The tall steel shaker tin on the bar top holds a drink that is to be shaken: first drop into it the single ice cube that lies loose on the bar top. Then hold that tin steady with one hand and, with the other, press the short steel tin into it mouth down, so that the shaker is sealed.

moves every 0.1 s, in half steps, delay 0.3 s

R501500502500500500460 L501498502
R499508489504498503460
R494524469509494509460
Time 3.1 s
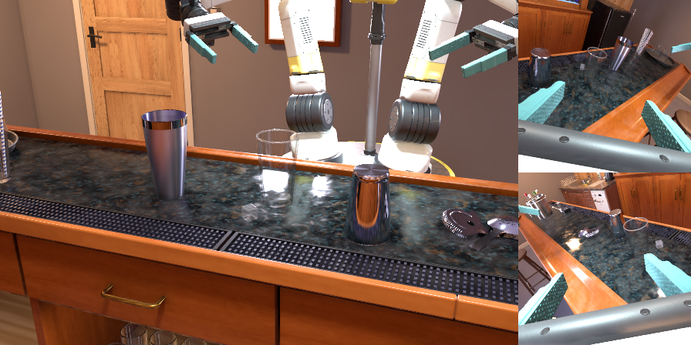C522 R484558585559539429421510440110e519521679 L598558547410534474468487594110e626520644

R496518443513492515500 L501500502
R502492421517490518500
R506476412518490520469
R505472408518492520500
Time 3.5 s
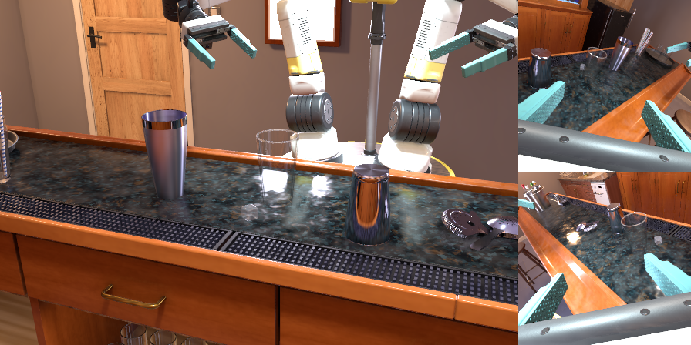C522 R483562580559545433422509438101e517520675 L598558547410534474468487594110e626520644

R505480406517492518500
R504490404514492517500
R498504402513492515500
R496518403512492514500
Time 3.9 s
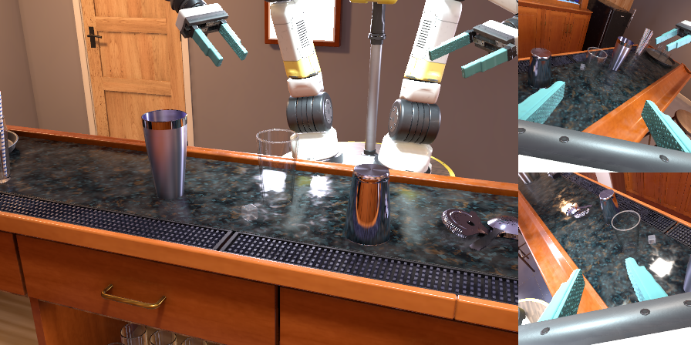C522 R484558563556560443426507434060e512521659 L598558547410534474468487594110e626520644

R494532407512494514500
R492542413511494512500
R492550415509494511500
R491558418508494509500
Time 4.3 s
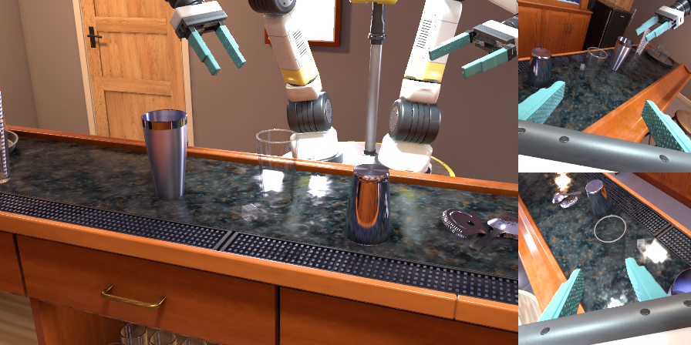C522 R483559538551574456430507429060e506527635 L598558547410534474468487594110e626520644

R495564425508496509500
R497572429507496508500
R501576433506496506500
R504580438506498506500
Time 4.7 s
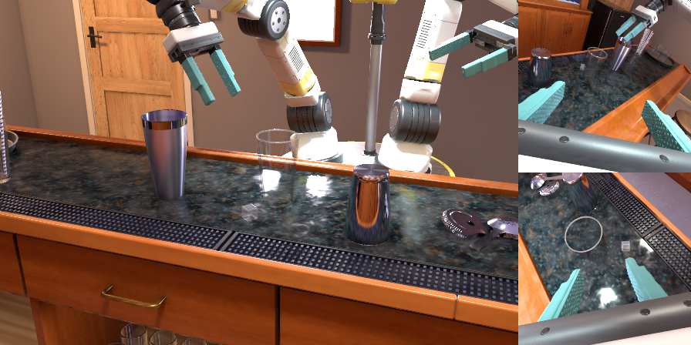C522 R481571519547581465433507426060e501540613 L598558547410534474468487594110e626520644

R511582446503498505500
R518584454502498503500
R520574466502500503500
R520560478
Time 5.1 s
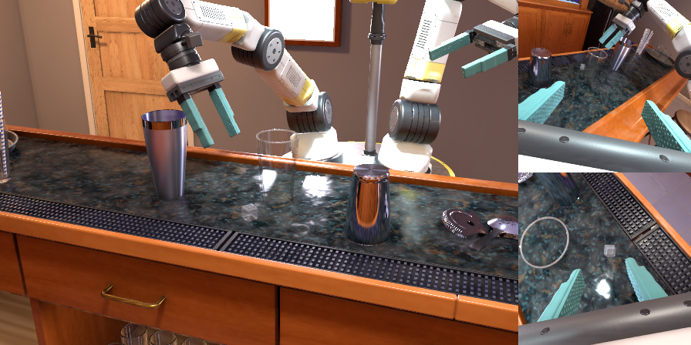C522 R482589504543585471435507425060e498555597 L598558547410534474468487594110e626520645

R515536489
hold
hold
hold
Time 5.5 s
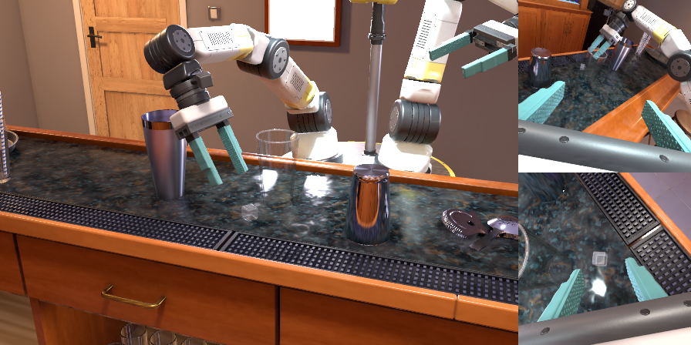C522 R486604497542586472435507424060e501560591 L598558547410534474468487594110e626520645

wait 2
R500496504
hold
R500498504
hold
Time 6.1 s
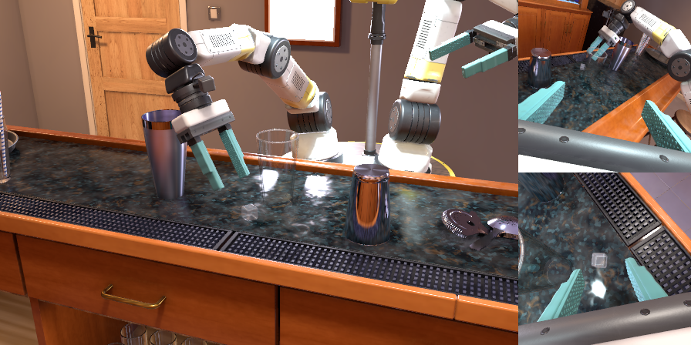C522 R486605496542586472435507425060e501559591 L598558547410534474468487594110e626520645

hold
R511518499500498500496
R520540495
R526552490e525500488
R527552487e524504486
R525546488
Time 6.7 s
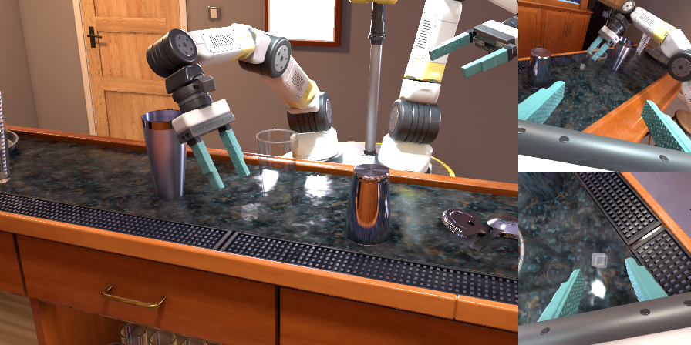C522 R487606496542586472435507424060e502559591 L598558547410534474468487594110e626520645

R518534492
R510518497
hold
hold
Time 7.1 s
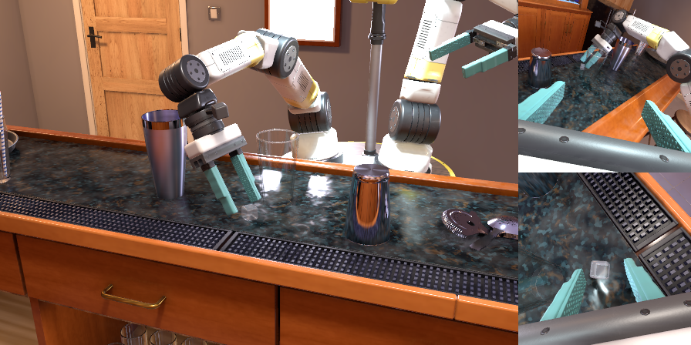C522 R493618493542586472435507424056e507558590 L598558547410534474468487594110e626520645

R499498503
R499498503500500500460
R499498503500500500460
R499498503500500500460
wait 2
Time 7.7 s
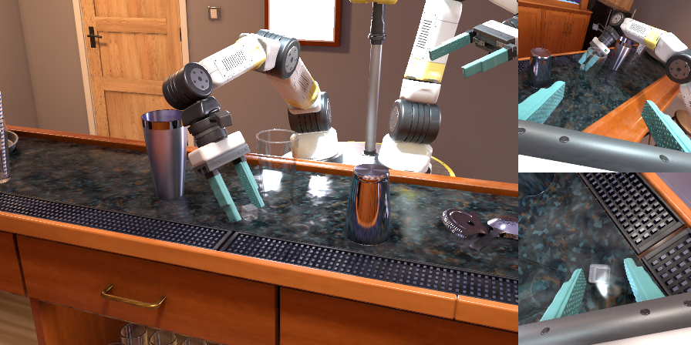C522 R494620492542587472435507424056e507559589 L598558547410534474468487594110e626520645

R502500503500500500473
hold
hold
R498496501500502500500
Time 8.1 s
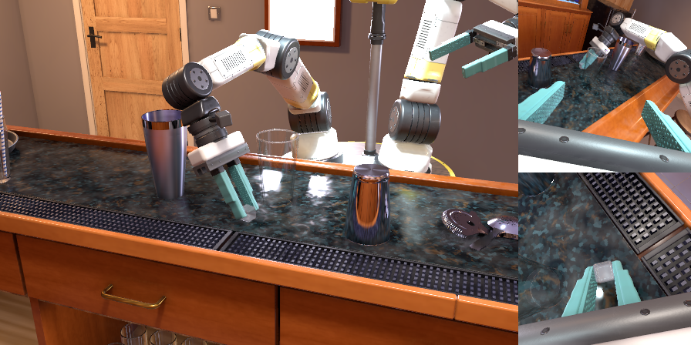C522 R494620492542587473435507424024e507559589 L598558547410534474468487594110e626520645

R487478498500506500500
R474456494499510503500
R464434497499516503500
R459420505501522502500
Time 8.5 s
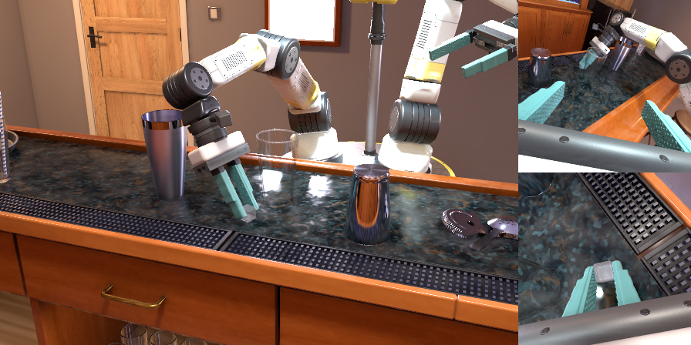C522 R493619492542587472434507425023e507559589 L598558547410534474468487594110e626520645

R461412520501524502500
R471414534501524502500
R478416547501526502500
R483420555500526504500
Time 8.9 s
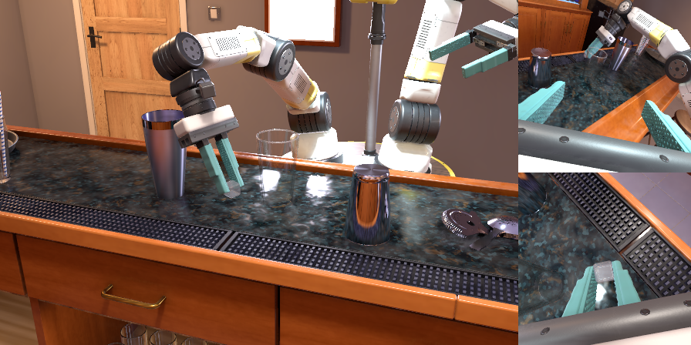C522 R485604492536587467425506435023e504560590 L598558547410534474468487594110e626520645

R482424563500526504500
R477428566502528503500
R466434567502530503500
R457442566502530503500
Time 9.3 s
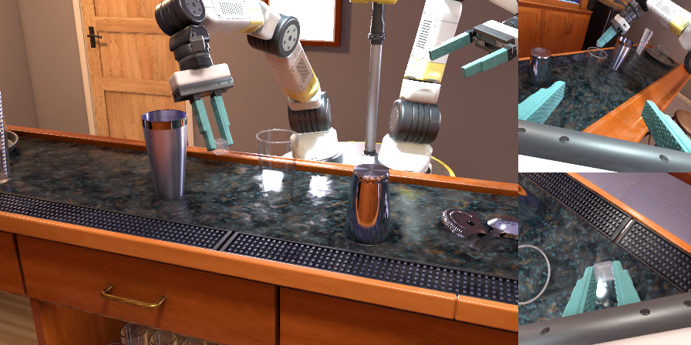C522 R480586502527588461413505450023e507547600 L598558547410534475469487594110e626520645

R440454561502532503500
R426466553502532503500
R415486536502532503500
R413504521502532503500
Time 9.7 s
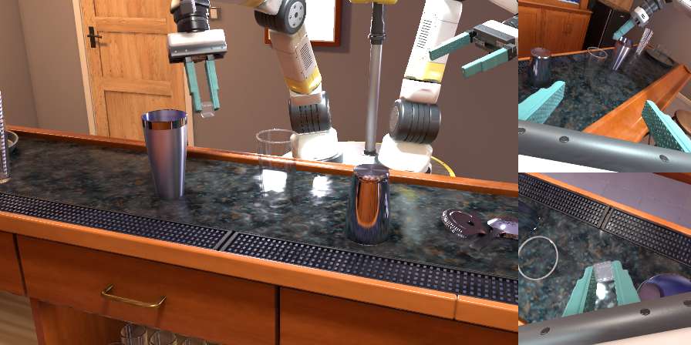C522 R472573516515589457404503472023e512536613 L598558547410534475469487594110e626520644

R432520510502526503500
R456522504500518504500
R480514502499510503500
hold
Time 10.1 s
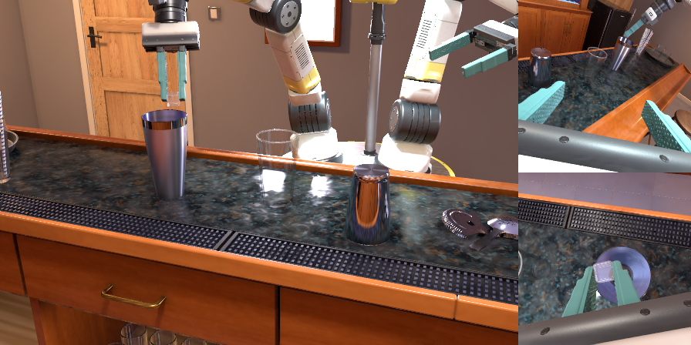C522 R454571523503590456400501496023e509535615 L598558547410534474468487594110e626520644

hold
hold
hold
hold
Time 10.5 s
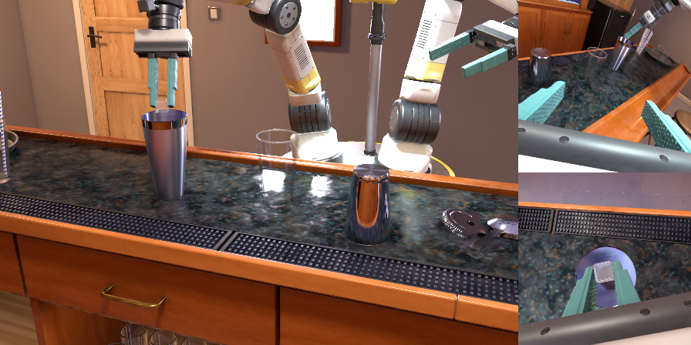C522 R450574523499590456400500502023e508535615 L598558547410534474468487594110e626520644

R501500502
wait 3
R502500503500500500540
R502498503500500500540
R501498502500500500540
R501498502500500500540
R501500502500500500540
R500498504500500500540
R500498504500500500536
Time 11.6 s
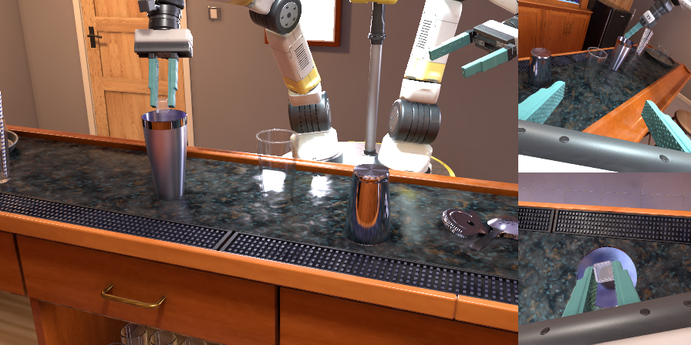C522 R450574522499590456400500502032e508535615 L598558547410534474468487594110e626520644

hold
hold
hold
hold
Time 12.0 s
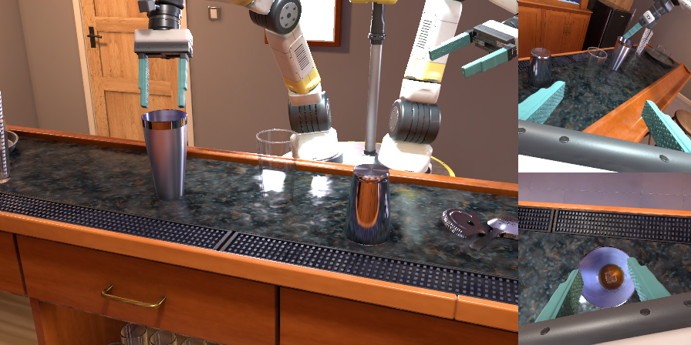C522 R450574522499590457400500502063e508535615 L598558547410534474468487594110e626520644

hold
R512494498500498500500
R534482490500494500500
R559480478497488499500
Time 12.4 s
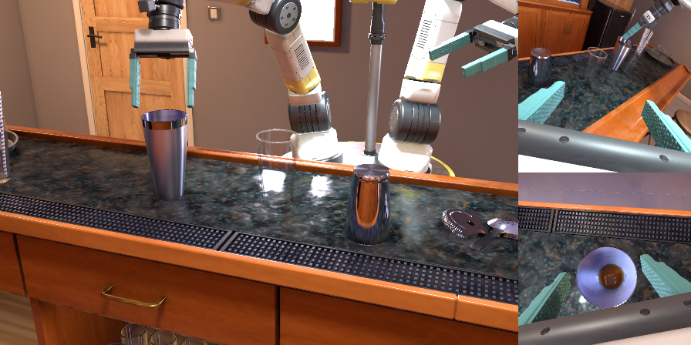C522 R450574522499590457400500502099e508535615 L598558547410534474468487594110e626520644

R582486470497484499500
R595496465497484499500e538494490
R599504463497482499500
R596508462497482499500
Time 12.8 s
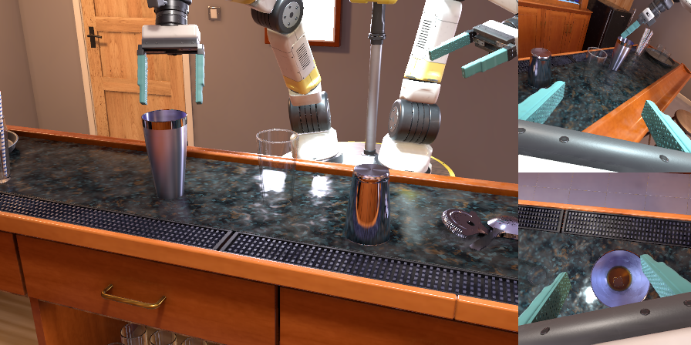C522 R457571520501590456400500497099e510535615 L598558547410534474468487594110e626520644

R594510463497482499500
R596514462497482499500
R596516462497482499500
R596516462497482499500
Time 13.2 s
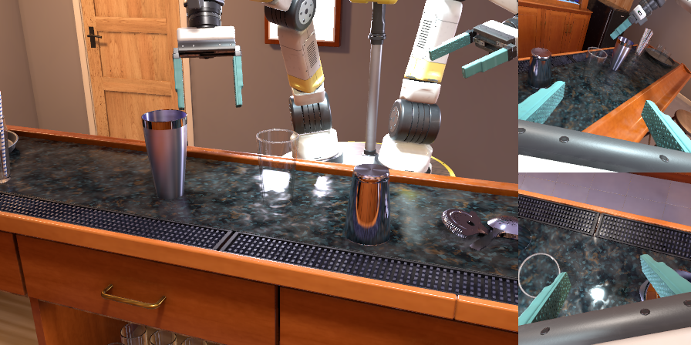C522 R478572511508589455401500484099e518533614 L598558547410534474468487594110e626520644

R594516463497484499500
R595514465496484497500
R595514465496482497500
R595514465497482499500
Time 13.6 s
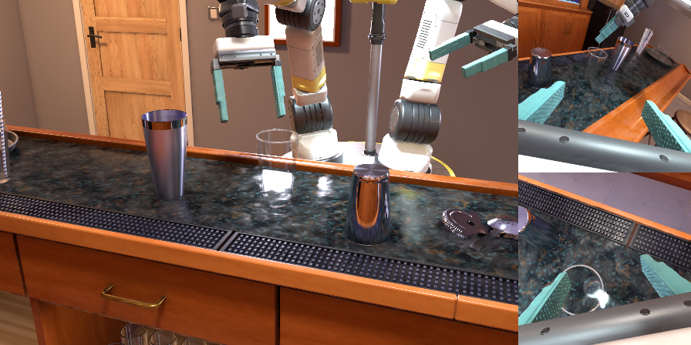C522 R497575503513588455404500472099e525534611 L598558547410534474468487594110e626520644

R595512465497482499500
R595512465497482499500
R593514466497482499500
R582516470496484497500
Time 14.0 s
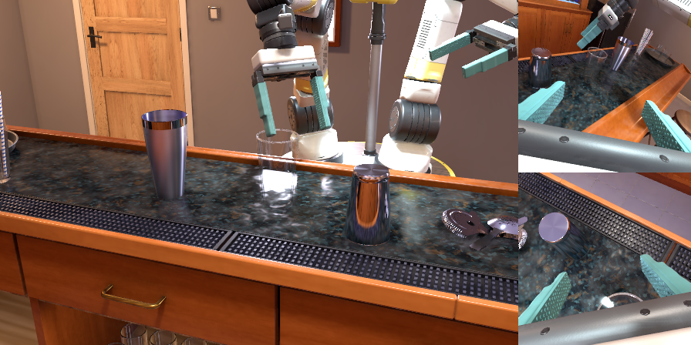C522 R521579493521587456409500458099e531536607 L598558547410534474468487594110e626520644

R558518477496488497500
R535514485499492498500
hold
hold
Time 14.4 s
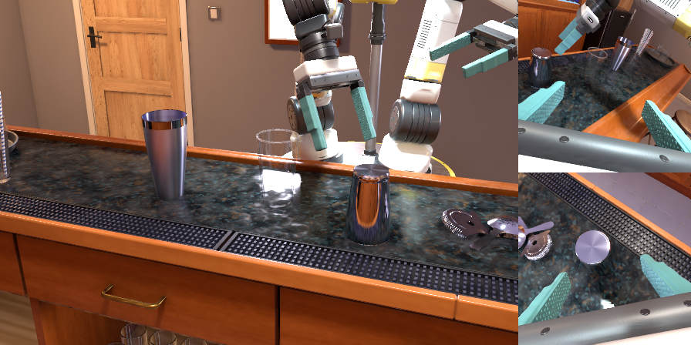C522 R541583485527586457415500447099e536542600 L598558546410534474468487594110e626520645

hold
hold
hold
hold
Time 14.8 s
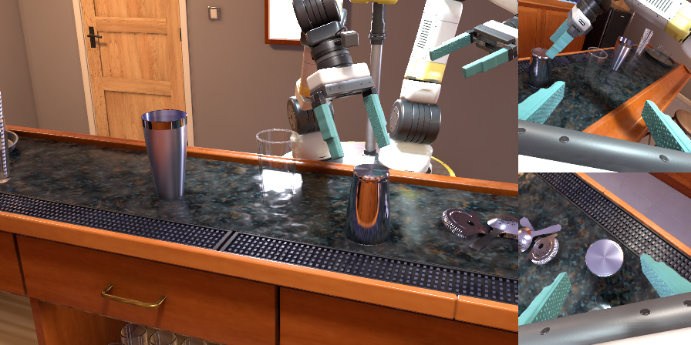C522 R545585483529586458417500444099e537544597 L598558547410534474468487594110e626520645

R496498505
hold
hold
hold
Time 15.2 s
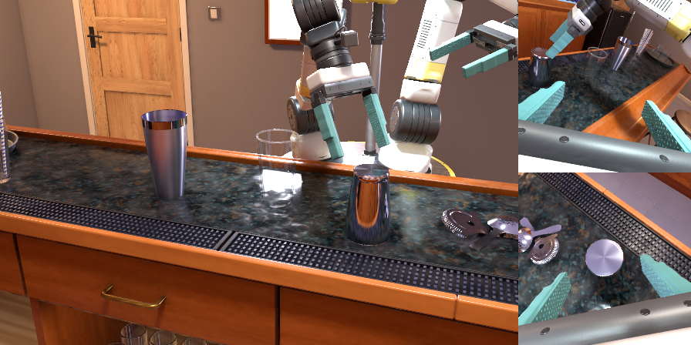C522 R545585483529586458417500444099e537544597 L598558547410534474468487594110e626520644

R504518495
R510538485
R515550478
R515552478
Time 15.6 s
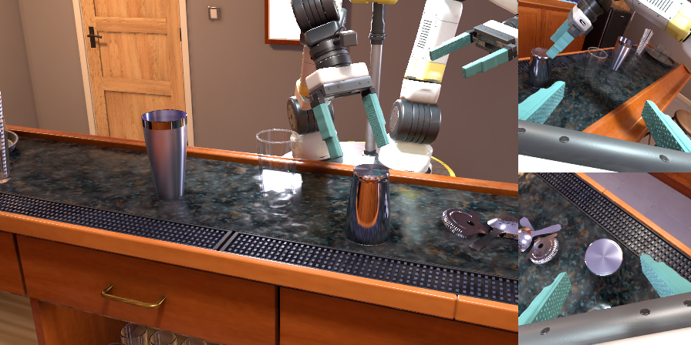C522 R545585483529586458417500444099e537544597 L598558547410534474468487594110e626520644

R513542481
R509530488
R504514495
R501504502
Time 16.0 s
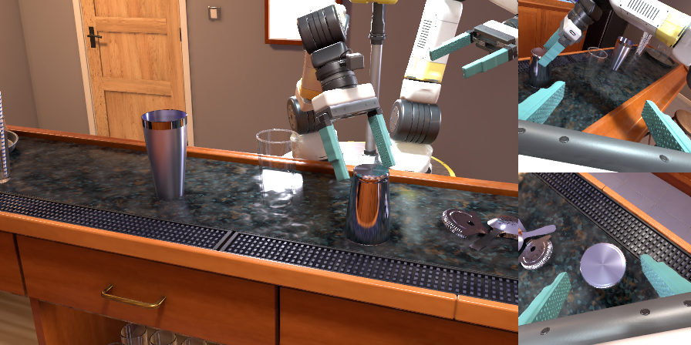C522 R548595478529586458417500444099e539547594 L598558546410534474468487594110e626520644

hold
R499498503
R499498503500500500460
R499498503500500500460
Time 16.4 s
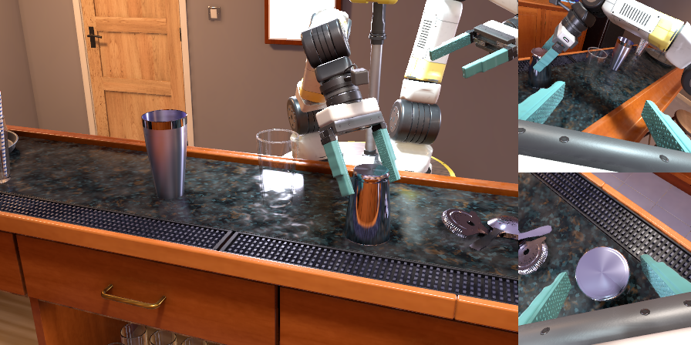C522 R550599476529586458417500444099e539549592 L598558547410534474468487594110e626520645

R497498504498500501460
R497498504498500501460
R499498503500500500460
R499498503500500500490
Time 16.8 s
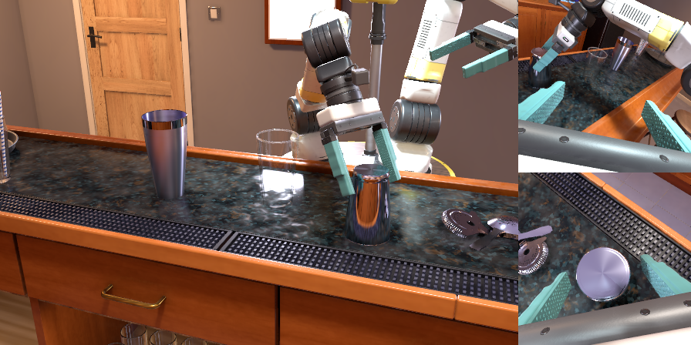C522 R550599476529586458417500444098e539549592 L598558547410534474468487594110e626520645

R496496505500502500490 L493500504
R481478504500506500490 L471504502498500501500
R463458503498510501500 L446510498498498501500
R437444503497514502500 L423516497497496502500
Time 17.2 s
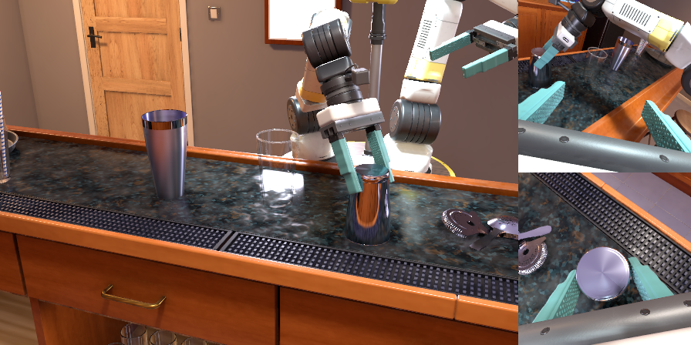C522 R550599476528586458417500444067e540549592 L598558547410534474468487594110e626520644

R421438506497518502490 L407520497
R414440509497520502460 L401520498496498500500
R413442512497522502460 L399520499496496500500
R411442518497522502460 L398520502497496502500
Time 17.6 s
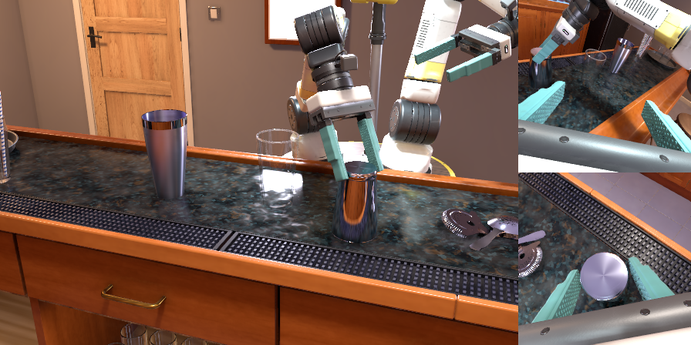C522 R542592476525586455414498450068e537548593 L588560546410533473468488594110e626520648

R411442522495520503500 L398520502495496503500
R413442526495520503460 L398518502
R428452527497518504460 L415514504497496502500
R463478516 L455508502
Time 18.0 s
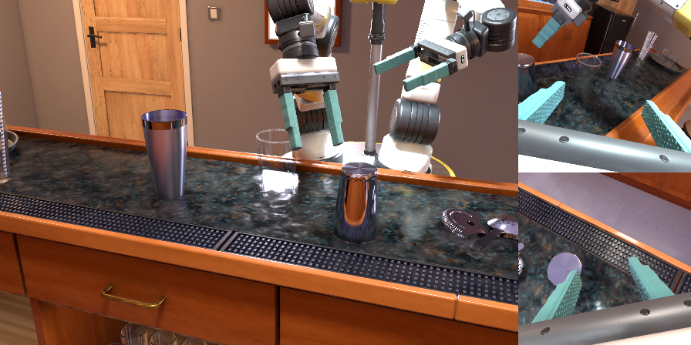C522 R523579478516585450407496464062e531547594 L566565545410532470466490593110e626520650

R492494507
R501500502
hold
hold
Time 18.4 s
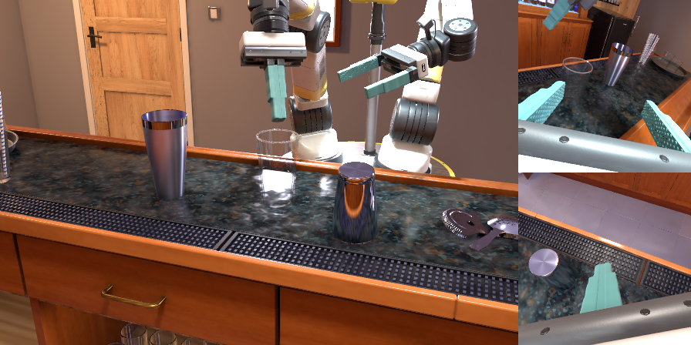C522 R508569482508584447403494475000e526544597 L548569545410530468464492593110e626520649

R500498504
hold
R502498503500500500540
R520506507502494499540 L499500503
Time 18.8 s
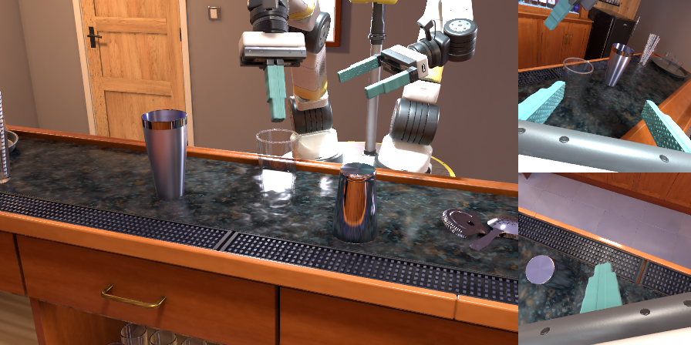C522 R508570482508584447403494475000e526545597 L549569545410529468464492593110e626520649

R544518510502488499540
R569528512503480496540
R585536512504476495540
R589538512504474495540 L499498503
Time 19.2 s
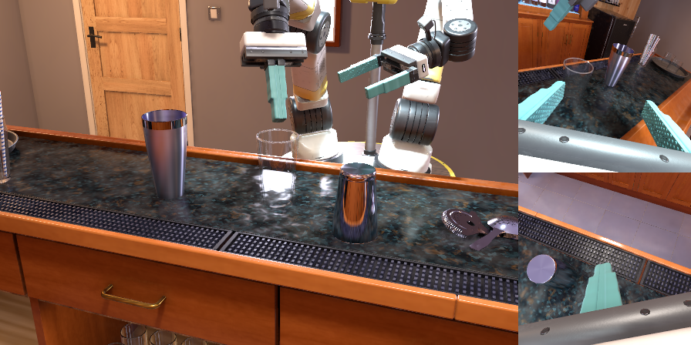C522 R510570482509585447404494474000e527544597 L549569545410529467464492593110e626520649

R591538515505474497540
R573534512503478498539
R550530504503484496500
R526518501501490497500
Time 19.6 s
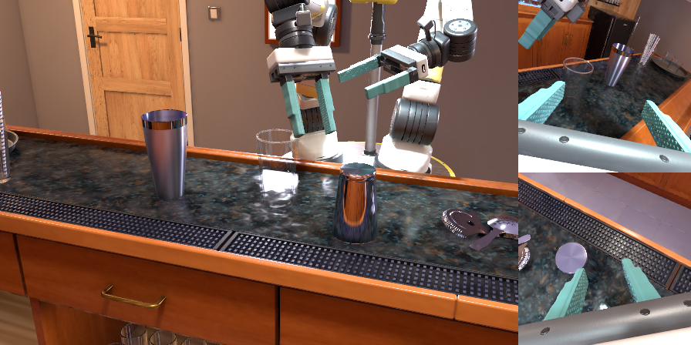C522 R527578484520585452409497458060e532541600 L549569545410529468464492593110e626520649

R508506502
hold
R500498504
R499500503
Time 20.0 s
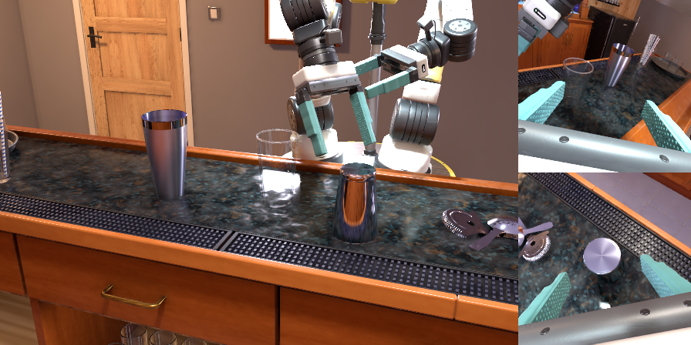C522 R539584485527586457416500446099e535541600 L549569545410529468464492593110e626520649

R504514495
R510532485
R515546478
R516552475
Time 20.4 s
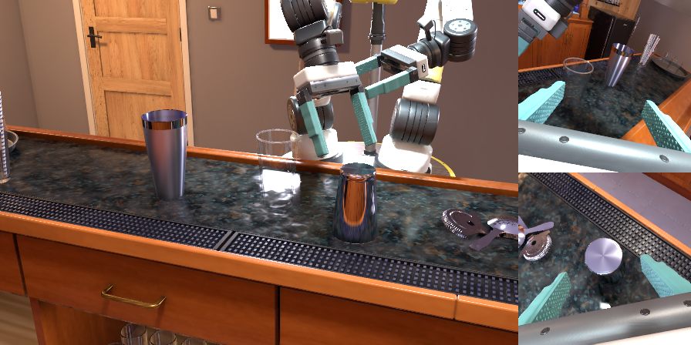C522 R539584485527586457416500446099e535541600 L549569545410529468464492593110e626520649

R515548478500500500500
R512536484
R508518493
R503504501
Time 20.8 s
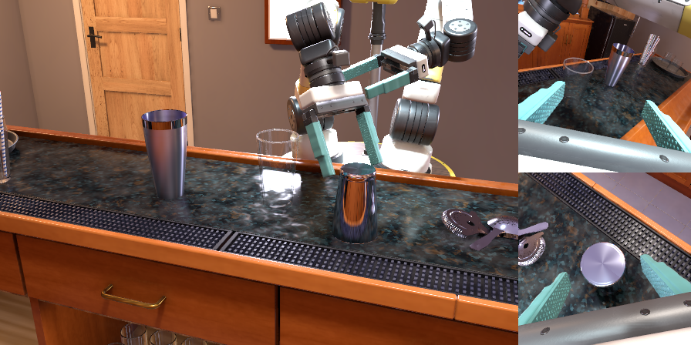C522 R542594480527586457416500446099e536545596 L549569545410529468464492593110e626520649

R499498503
hold
R497498504500500500460
R499498503500500500460
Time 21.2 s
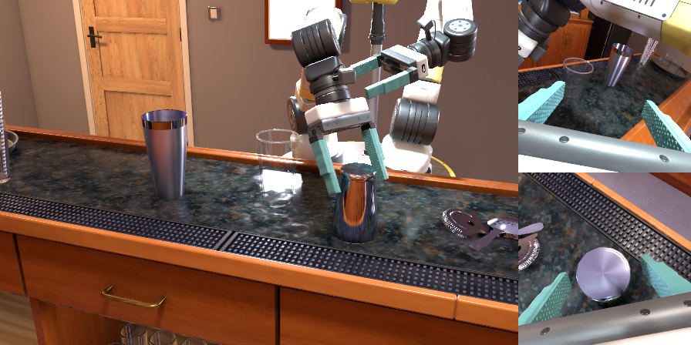C522 R544599477527586457416500446099e537547594 L549569545410529468464492593110e626520649

R499498503500500500460
hold
R499500503500500500460
R500498504500500500490
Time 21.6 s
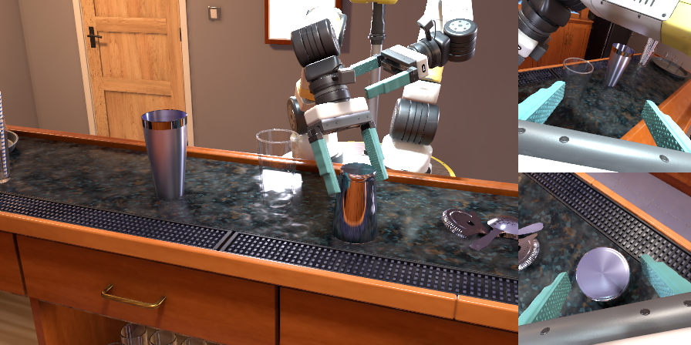C522 R544599477527586457416500446099e537547594 L549569545410529468464492593110e626520649

R497498504500500500490
R488480502498506501490
R474458499498512501500
R453442499497518502500
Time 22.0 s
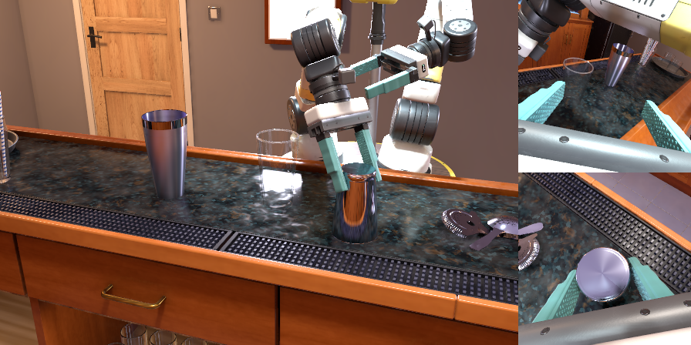C522 R544599477527586457416500446067e537547594 L549569545410529468464492593110e626520649

R431436500495522503500
R420432504495524503500
R414436507495524503500 L497498504
R415440511497524502500 L480504502
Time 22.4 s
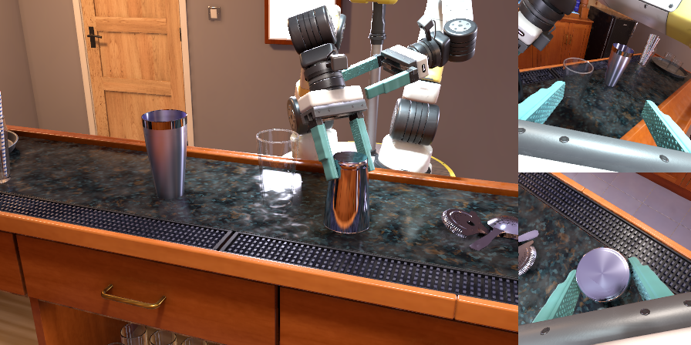C522 R538592477523586454412498453067e536547594 L549569545410529468464492593110e626520649

R414440518497524504500 L455508498498498501500
R413444526496522505500 L430514498497498502500
R415446532496520505500 L415516500497498502500
R419446539495520503500 L407516502497498502500
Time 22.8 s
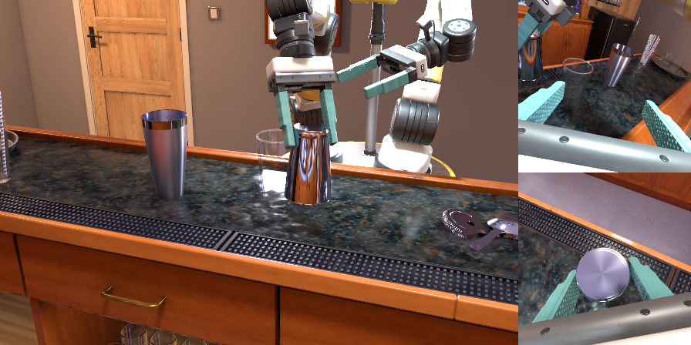C522 R520578477512585448405496470067e531546595 L547569545410529467464492593110e626520649

R420448545497522502500 L404516501496496500500
R421452551497522504500 L403516504496496500500
R426456555497520504500 L404516501497496502500
R429456561497518504500 L405518498495496503500
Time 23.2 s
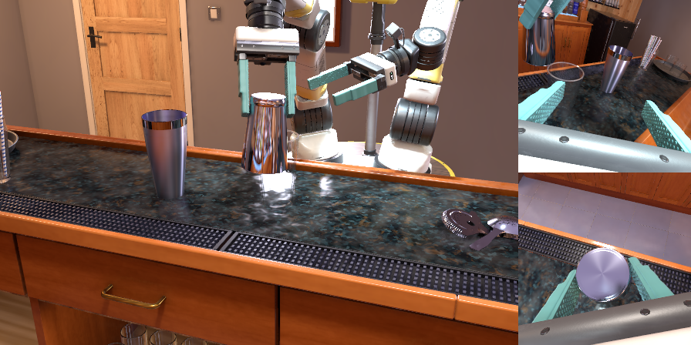C522 R504568482502584445402492484067e526543599 L532572543410528466463493593110e624519641

R429458565497518502500 L405520494
R429464570497518502500 L406520491497498502500
R430466571497518504500 L408522487495496503500
R431470573497518504500 L410524482495496503500
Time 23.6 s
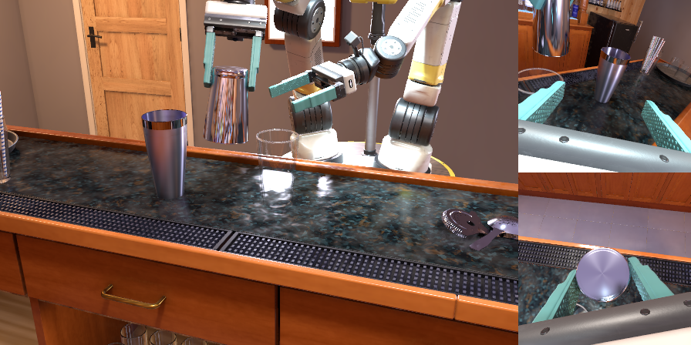C522 R484556495491582443401490502067e523537607 L508577543411526462460496592110e619519629

R431476573497518504500e498480538 L411526476497496502500
R431486569498516501500 L414524473495496503500
R432498563498514501500 L417524471
R448514545499512503500 L432520472497498502500
